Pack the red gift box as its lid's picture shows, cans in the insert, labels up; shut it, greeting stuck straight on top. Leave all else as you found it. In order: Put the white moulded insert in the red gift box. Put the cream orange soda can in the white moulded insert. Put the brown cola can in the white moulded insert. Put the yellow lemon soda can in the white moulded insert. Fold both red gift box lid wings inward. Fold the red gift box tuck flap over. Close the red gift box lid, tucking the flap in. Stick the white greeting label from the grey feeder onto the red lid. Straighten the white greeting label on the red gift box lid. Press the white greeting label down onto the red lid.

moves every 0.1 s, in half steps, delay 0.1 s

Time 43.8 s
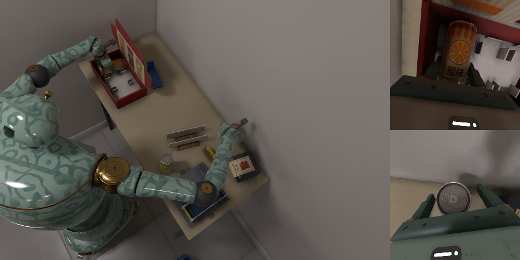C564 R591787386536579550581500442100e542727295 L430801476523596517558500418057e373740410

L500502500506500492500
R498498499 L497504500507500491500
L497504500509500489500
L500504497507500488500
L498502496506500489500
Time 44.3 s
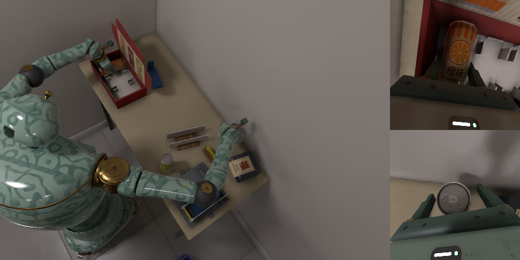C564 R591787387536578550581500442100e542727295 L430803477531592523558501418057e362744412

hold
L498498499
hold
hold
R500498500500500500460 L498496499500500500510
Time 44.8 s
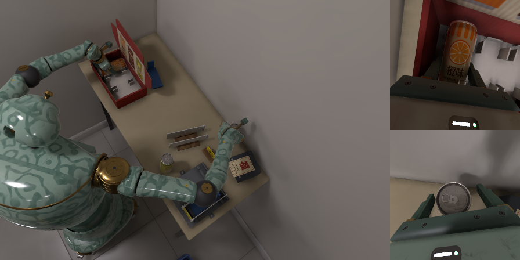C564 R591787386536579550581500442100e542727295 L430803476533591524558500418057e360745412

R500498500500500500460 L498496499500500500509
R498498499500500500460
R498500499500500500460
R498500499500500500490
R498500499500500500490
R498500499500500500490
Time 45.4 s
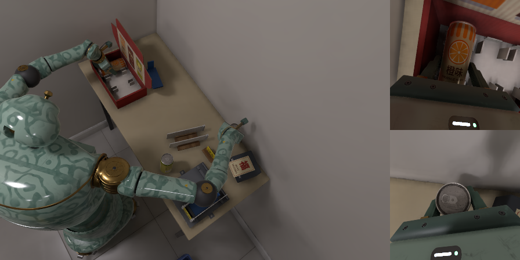C564 R591787386536578550581500442058e542727295 L430803476533591524558500418066e360745412

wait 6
L500500500
hold
hold
hold
R500482500 L497482498
R500460500 L495462496
R498430499 L489440494
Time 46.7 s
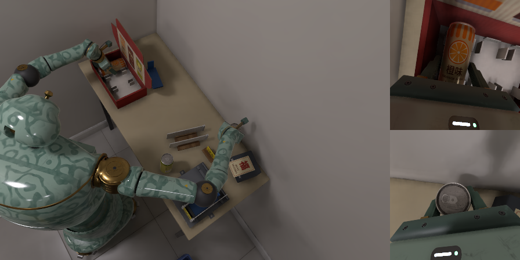C564 R591783387536579550581500442058e542727295 L429800476533591524558500418066e358743413

R492414497 L487426490501500498500
R475410503496506505500 L489418478506502499500
R453418508491510511500 L492418465509506502500
R426440515488516516500 L494420449513510503500
R409462517483520518500 L496424435517512501500
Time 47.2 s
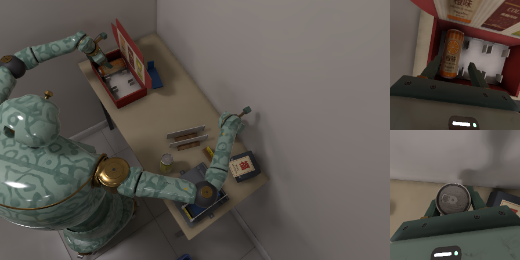C564 R582764388534584542577501436058e542725296 L427779469533590529555507416066e346733416

R398472519481520521500 L498426429520512501500
R397476517480520522500e505488558 L498428429519512502500e463468499
R399478517481522521500 L498428429520514503500
R399476517479522519500 L499426428520514503500
R397476517478520521500 L499426428519514502500
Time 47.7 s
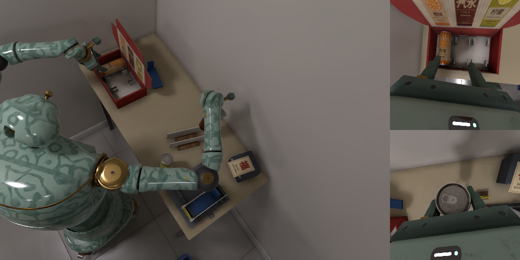C564 R555758392523595520563501422058e543722311 L427759449536583542544525414066e336722415

R398474519481520521500 L498426429519512502500
R395474519481522521500 L499424428522512502500
R395474516478522521500 L502426427522514502500
R395474516478522521500 L502426427519514502500
R395474519481522521500 L499424428519514502500
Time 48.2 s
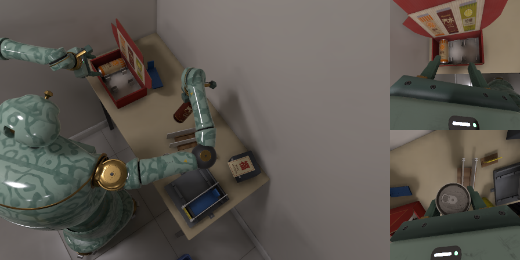C564 R530752396508600500548496412058e540718327 L427741432540576552534540415066e334711413

R395474519481520521500e474472561 L499424428520512503500
R395472516480520522500 L502424427520512503500
R397470517480522522500 L502428430519512502500
R397472517481520521500 L499440440516512502500
R395472519479520519500e463494560 L501454454512510502500
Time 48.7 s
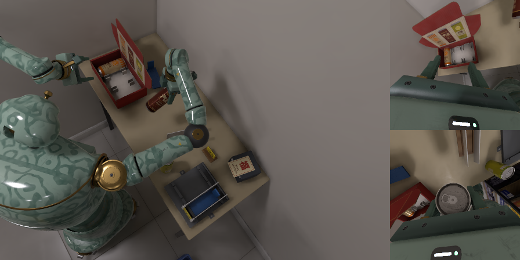C564 R500745402485597481530486406058e531712347 L427720411545566561523558421066e336692408

R394470520478522521500e461496556 L499468469509506502500
R394470520480522522500e458506559 L500482484
R397470520480520522500e458510553 L499494494
R397472520480520522500e457510548
R395470519480522522500 L498500499501500498500
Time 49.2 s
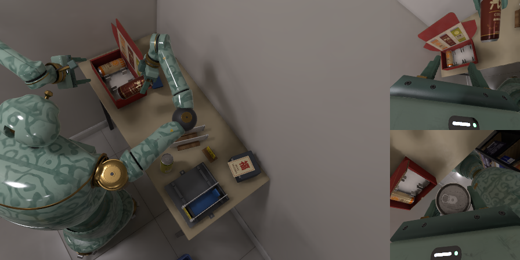C564 R472737407463587468515471405058e519713363 L427716407545564562520561423066e337688406

R395470519480522522500
R397470520480520522500
R404472521481520521500
R414474518483518518500
R432478512488514516500
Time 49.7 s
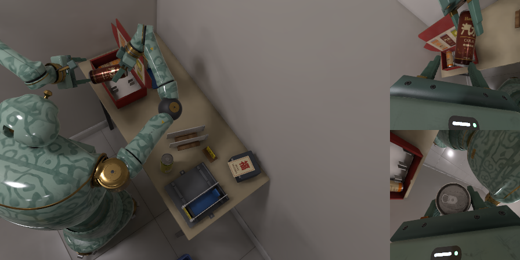C564 R446730413442573463504457410058e505720374 L427716407546563563521561424066e337688406

R455484508491510511500
R478492505
hold
hold
R500498497500500503500
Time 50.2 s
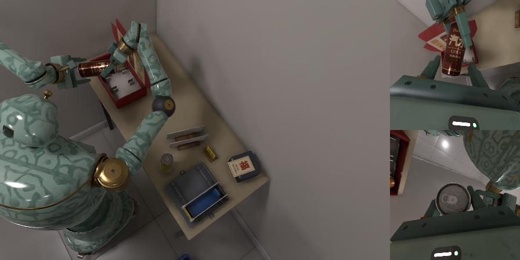C564 R440728414437568463502453412058e502722376 L427716407546563563521561424066e337688406

hold
hold
L506506505500500500524
L513514516
L518524525
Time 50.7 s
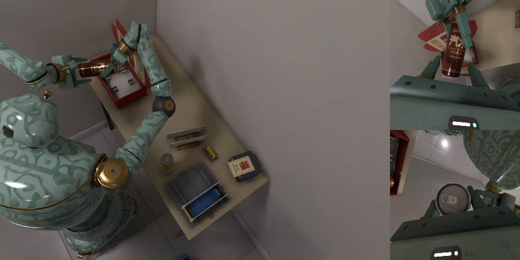C564 R440728414437568463502453411058e502722376 L428718409546563563520561423090e338689407

L520528529
L522530530
L522528527498500499500
L518524522
L513516516
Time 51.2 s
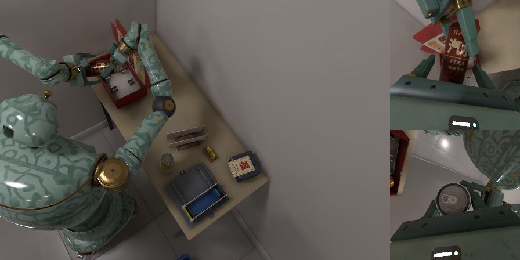C564 R440728414437568463502454411058e502722376 L434726417546564562521560423090e341695410

L507508508
hold
hold
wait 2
L498500499500500500460
L498500499500500500460
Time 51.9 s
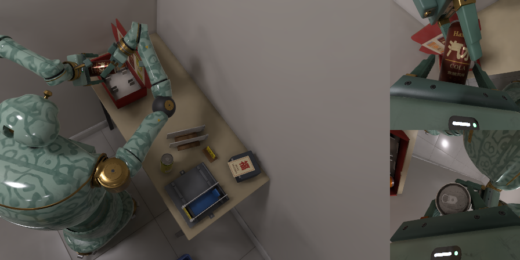C564 R440728414437568463502453412058e502722376 L435727418546564562521560423078e341696410

L500498497500500500460
L500498497500500500490
L500498497500500500490
L498498499500500500490
hold
hold
hold
L500498497
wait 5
L500496497
hold
hold
L500498497
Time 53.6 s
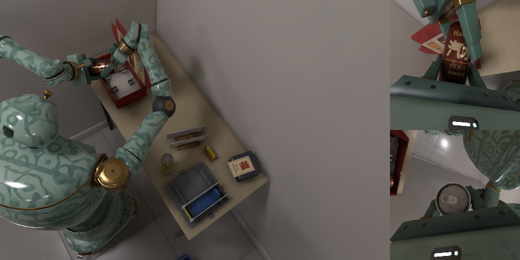C564 R440728414437568462503453412058e502722376 L434727418546564562521560423057e342696410

R498500499500500500540
R498500499500500500540
R498498499500500500537
hold
R503496500
R512488504
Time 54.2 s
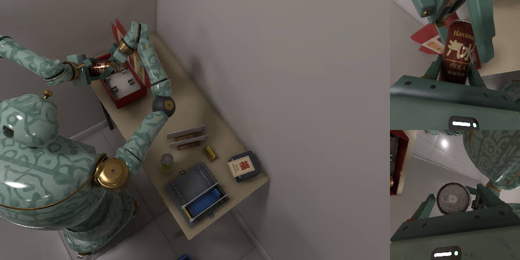C564 R440728414437568462503453412100e502722376 L435727418546564562521560423057e342696410

R524474512 L500498500500500500500
R542460518500502497500 L499510507494498501500
R554458515498504493500 L496526517490494500500
R556484491495508483500 L493544531481488498500
R549520465491512473500 L493558541475484496500
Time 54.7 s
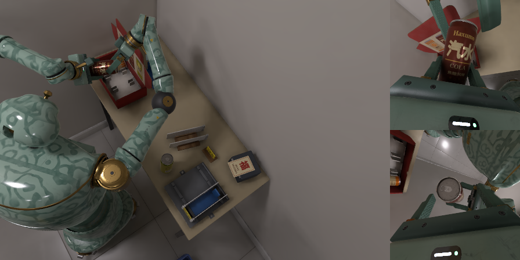C564 R450720417438569463499452412100e504711374 L434731421544567559523556420057e341701412

R546538449489512468500 L494568549473482496500
R542540447489512468500 L494572549471482498500
R541542446487514469500 L493572551470480496500
R542542447487514469500 L491572549468480498500
R542540447488512467500e540494460 L493572548470482496500
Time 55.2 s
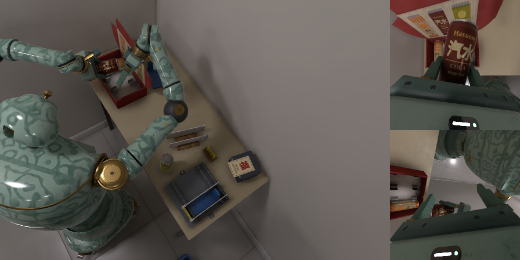C564 R462730404455581462474447419100e517714365 L433751435537581545539531413057e340716415

R542540447488512467500e536486462 L494572549470482496500
R541538448489514468500e533488462 L493570548471480498500
R542538447489514468500 L497570549471482498500
R544538445489512468500e527488463 L509564546477486497500
R544538445487512469500e524486463 L523560542484490498500
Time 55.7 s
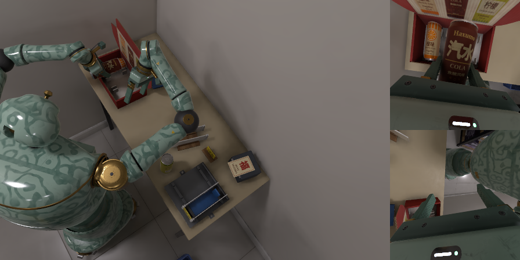C564 R474742390475587458448451430100e526711354 L432771449533591526554504416057e344730416

R542536447488514470500e521492468 L528544530494494498500
R542536447489514468500e520486465 L525528520
R541534446489512468500 L515508507
R541534446488512470500 L504498498
R542536447488514467500e514492473 Le502498501
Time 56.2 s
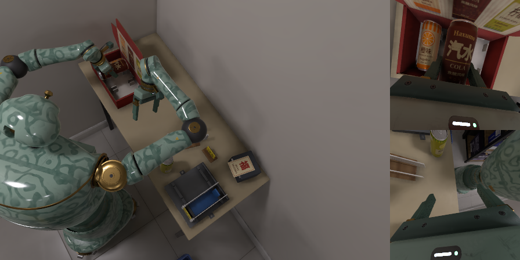C564 R486752376495587450428463442100e531709345 L437781456533591523558500418057e351734415

R542536447488514467500e511490473 L501496498500500500500
R542534447488514470500e511494473
R542534447489514468500e511494473
R540534447489512468500e508498481
R540532447488512470500e509500479
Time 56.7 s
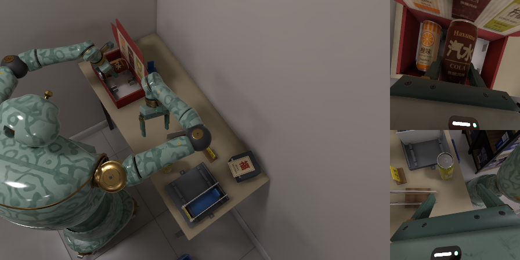C564 R498762362513580441412481456100e535708338 L437781456533591523558500418057e352734415

R538530449490512471500
R533528455490510474500
R525520466493508479500
R516514477496506486500
R507506488
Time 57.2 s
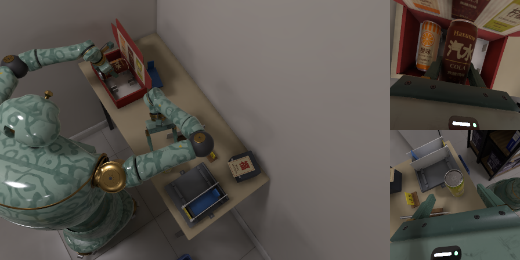C564 R506769350524570433406499465100e537709334 L437781456533591523558500418057e352734415

hold
R500498500500500500500
hold
R500500497
R503512487 L505502504498502503500
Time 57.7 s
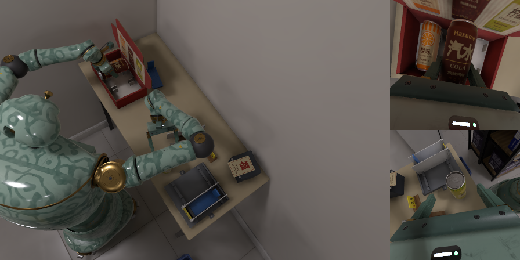C564 R507770350524569432406500466100e537709334 L437781456533591523558500418057e352734415

R507524475 L511508509495502509500
R510536465 L516518515493502512500
R514544457 L518528517492502514500
R512546456498500499500 L509540507494502511500
R511544458 L503548500497502508500
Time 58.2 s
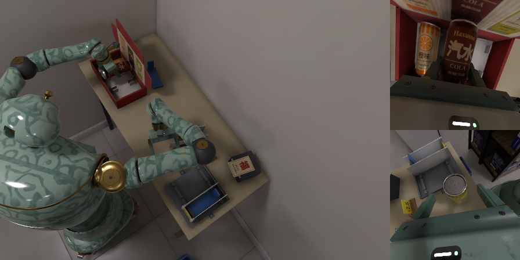C564 R510779341524569432406500466100e540716327 L441787459525596516556500417057e365734413

R509538463 L497552498496500505500
R507528472 L497552498496500505500
R504514485 L498542499499500504500
L498528499500500503500
L500514500499500502500
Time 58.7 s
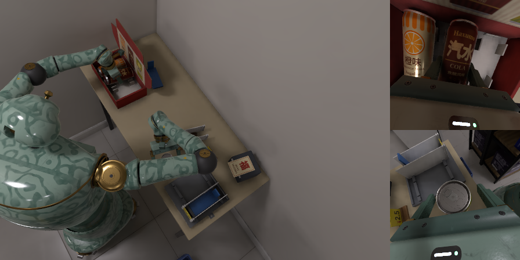C564 R512787334525568431406500466100e541720322 L441800459520597514556500417057e369740411

L504502501
L506498502
L508496503501500498500
L504498501504500495500
L501502498506500492500
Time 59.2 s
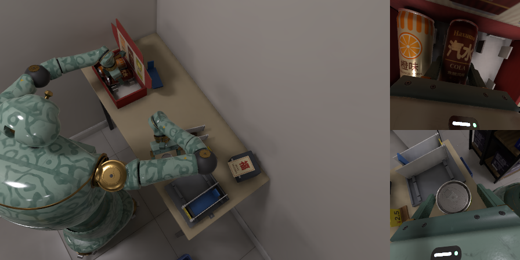C564 R512787334525569431406500466100e541720322 L442802460520597514556500417057e371741411

L498504499506500489500
L498504499507500488500
L498504499507500488500
L497504498507500491500
hold
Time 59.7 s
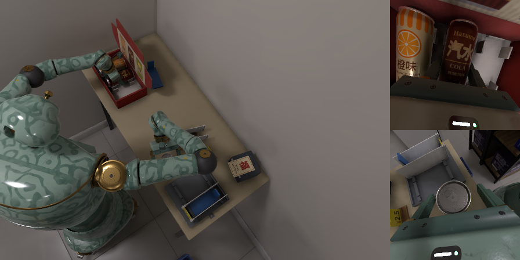C564 R512786334525569431406500466100e541720322 L442804460529594520556500417057e363745412

L498498499501502498500
hold
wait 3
L499496502
hold
hold
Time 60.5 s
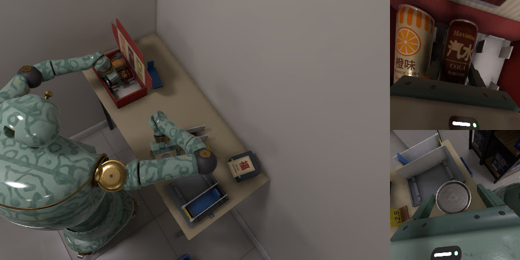C564 R512786334525569431406500466100e541720322 L442804460530593521556500417057e362745412

hold
R498498499500500500460 L498496499500500500510
R498498499500500500460 L498496499500500500509
R498500499500500500460
R501500498500500500460 L498500499
R501500498500500500460
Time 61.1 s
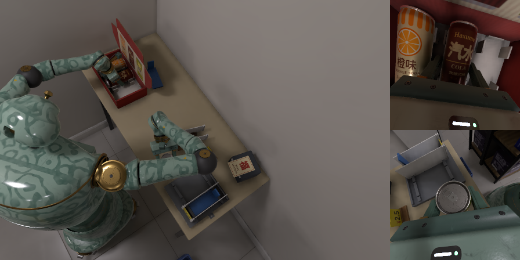C564 R511786334525568431406500466057e541720322 L441803460530593521556500417066e362745412

R500500500500502500490
R500500500500500500490
R500500500500500500490
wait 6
L501500498
hold
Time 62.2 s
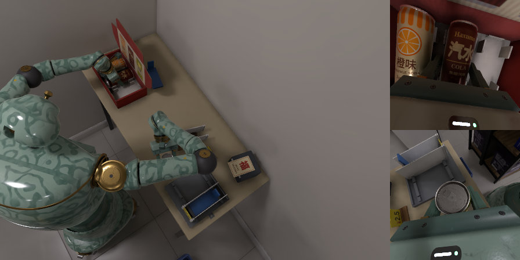C564 R511786334524568431406500467057e541720322 L441804460530593521556500417066e362745412

hold
hold
R500480497 L497480498
R496462502502500501500 L495460496
R481450518501496511500 L491436495
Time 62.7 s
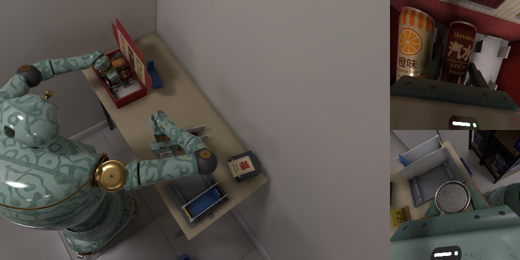C564 R512784335524569431406500467057e541720322 L441801460530593521556500417066e362744412

R466446539502492520500 L490422487500502497500
R455450556503488528500 L494418469500506490500e457472509
R449458561503488531500 L500424446501510486500e447486506
R445460563504488534500 L504432424502516478500
R443460562504488534500 L510440411501520473500
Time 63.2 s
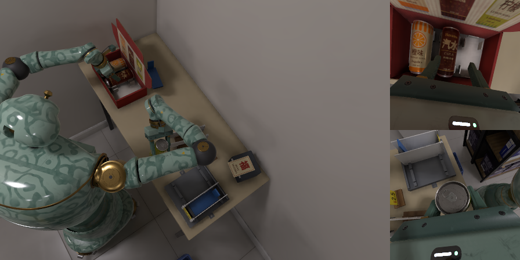C564 R500771349512575435412477457057e538713331 L440780448541589520549496413066e349736415

R442458564504486534500 L513442403501522470500
R441458561504486534500 L513444400501522470500
R438456558505486535500 L511442399501522470500
R437454557505488535500 L511442399501522470500
R437452560504488534500 L513442400501522470500
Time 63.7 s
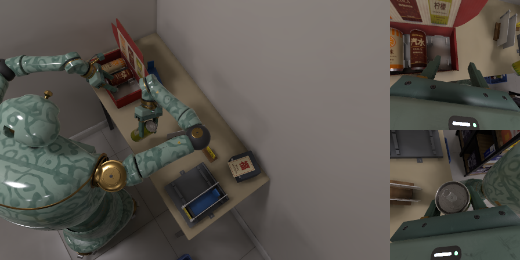C564 R484759365496579438430454446057e532711344 L444764422567574511529487405066e336741413

R438454558504486534500 L512442402501522470500
R441456555504488534500 L510442401501522470500
R444458548503490531500 L510440401501522470500
R459468536503492522500 L510444403501522473500
R473478524502494514500 L510450413500520474500
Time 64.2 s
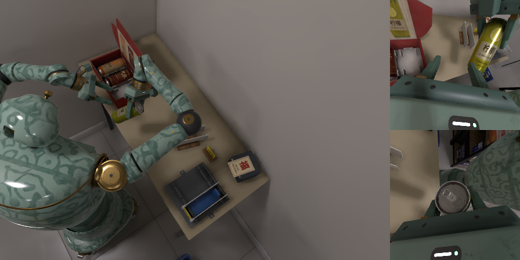C564 R469748379481577439451439438057e524709356 L446749396584554497506485401066e334746412

R486488512501498508500 L507460434501514480500
L504474457500510487500
L502486476501506493500
hold
hold
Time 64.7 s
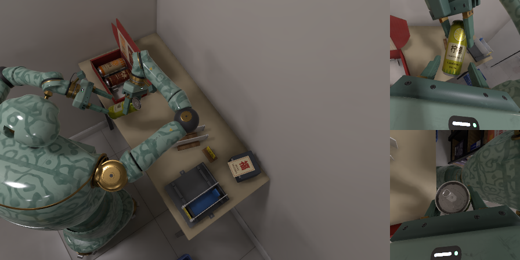C564 R468747380479577439453437438057e523709357 L447743386589544490496486401066e336749411

hold
L514504496498500499524
R500498500500500503500 L526510493
R500498500 L539516490
L546520491
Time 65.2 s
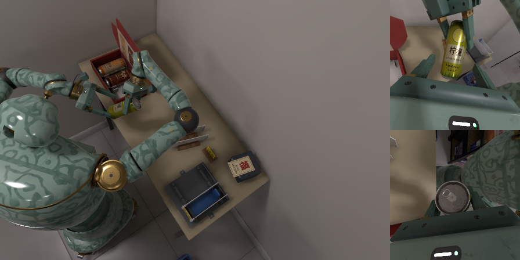C564 R468747380478576439454437438057e523709357 L453745385589544490496485401090e341751411

L547522489
L544520489
L539516490
L529510492498500499500
L514506496
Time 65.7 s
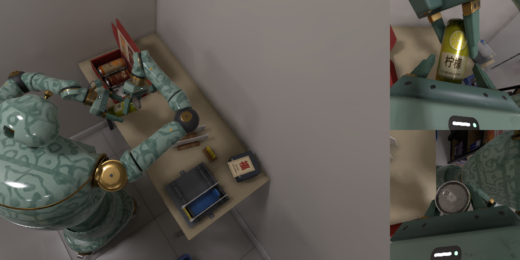C564 R468747380478576439454437437057e523709357 L464750382589543489496484401090e351754410

L501502498500500500500
L498498499
hold
L498498499500500500460
L498500499500500500460
L498500499500500500460
hold
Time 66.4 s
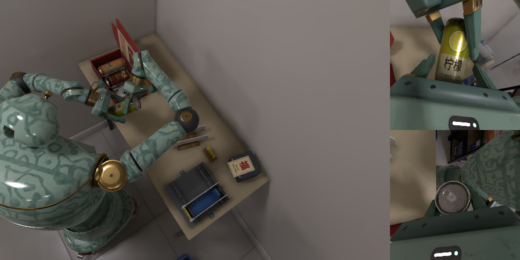C564 R468747380478576439454437438057e523709357 L464750382589543489496484401090e352755410

hold
L501498498500500500460
L499494492501502498460
L499494492501502498490
L499496492501502498490
L501496493501502498490
hold
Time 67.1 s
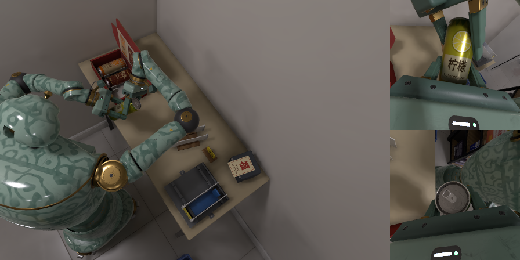C564 R468747380478576439455437438057e523709357 L464751383589544490497484401057e351755410

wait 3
B501499500
B505497499
B510494499
B515491498
L501496496 B518489497
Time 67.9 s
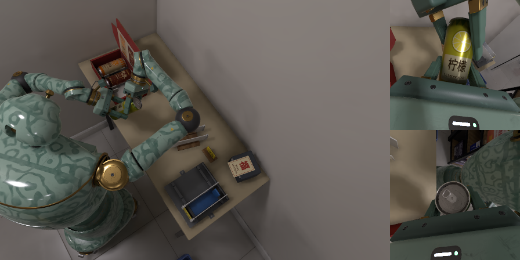C564 R470747382478576439454437438057e527709360 L467750385589544490497484401057e355755413

B520487497
B521487497
B521487497
B520488498
B517490498
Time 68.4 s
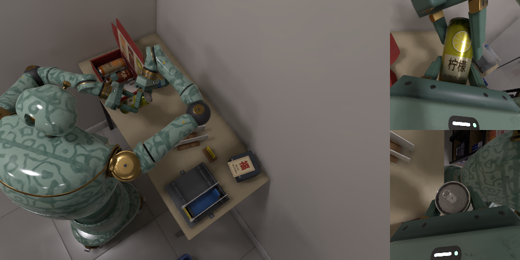C564 R481747390477576439454436438057e537709367 L477751394589544489496484401057e366755423

B512493498
L497494490 B507496499
hold
hold
hold
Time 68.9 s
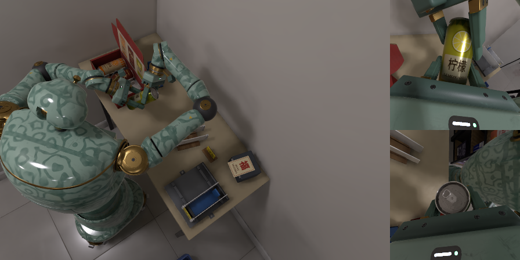C564 R485747394477576439453436438057e540709370 L481751397589544488495484401057e369755426

hold
hold
R500498500500500500500 L498498499500500500500
L498498499
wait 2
R498498499500500500540
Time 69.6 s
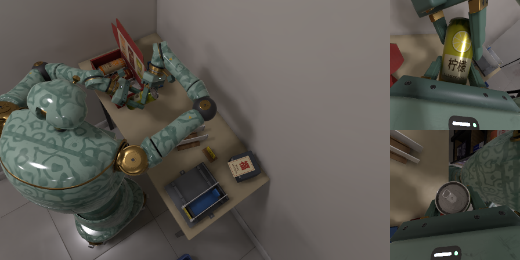C564 R485747394477576439454436438057e540709370 L481751397589544488495484401057e369755426

R498498499500500500540
R500500497500500500528
R500500497
R502496501
R504482511
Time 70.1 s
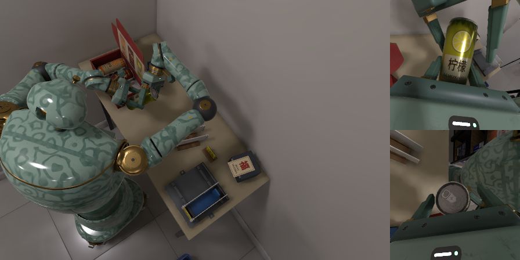C564 R485747394477576439454436438100e540709370 L481751397589544488495484401057e369755426

R508466525 L497498500
R514450540501496498500 L491504508499496504500
R515446545502490497500e452428518 L483512518500492510500
R508466532505478497500e448428517 L472520529499486517500
R503490512507468495500 L464528538500482523500
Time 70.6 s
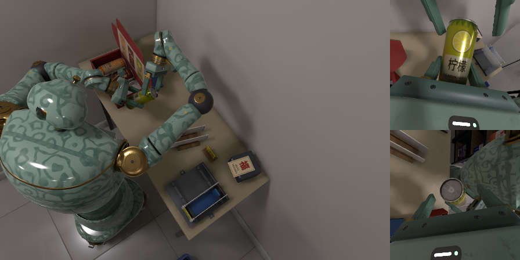C564 R488737403481577439456437435100e530694373 L479753400587549492500483401057e367753427

R502504504506464492500 L461532543500480526500
R502506504506464492500 L459534544499480527500
R501506506505464494500 L457532548499478527500
R498504506507462495500 L455532546500478528500
R498504506507464495500 L454532545500478528500
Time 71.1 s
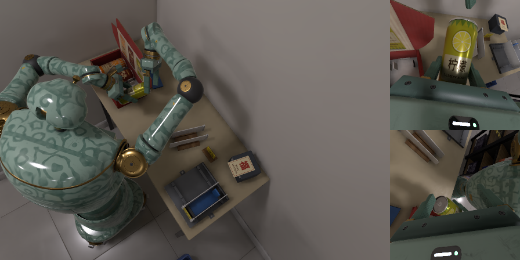C564 R488738405504580440475442422100e523688376 L469761411574567506521484404057e362747429

R501506506505464494500 L454532545499478527500
R501506508506464492500 L455532546498478529500
R498504509508464493500 L451530548498480529500
R499504507507464495500 L442524551499480527500
R499504507507464495500 L435522553500478526500
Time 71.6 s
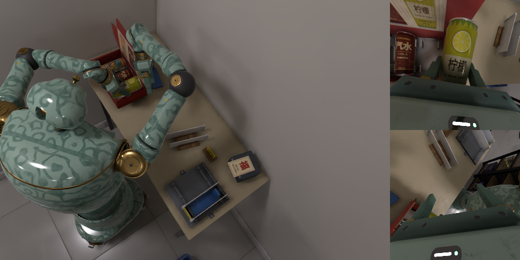C564 R488739407529582451504448415100e515682377 L455772426549585518545492411057e357737431

R498504509505464494500 L452528557501482521500
R497504508505464494500 L479534552500488516500
R498506509507464495500 L504532537501494508500
R500504510507464495500 L518522519
R498504509505466494500 L513508506
